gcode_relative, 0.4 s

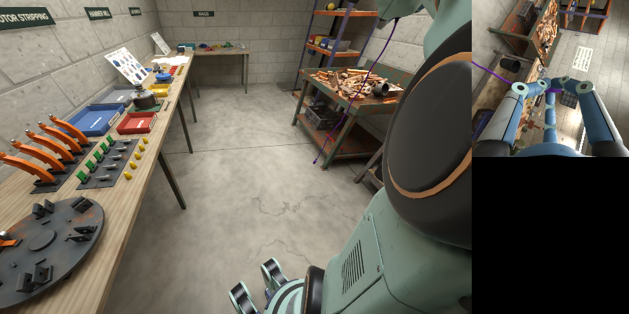R 302 -458 1399, 34 -88 -34, -22 -42 88, 8, tips 0 -5 145, 7 4 143, -20 11 146. Base. Camera 52 167 1407, 62 -38 -69, -52 -85 0

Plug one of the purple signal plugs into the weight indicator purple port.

G91 G1 X0.5 Y-0.6 Z34.2 A0.0 B0.0 C0.0 S0.0
M100 (middle) 0.8 1.7 0.0
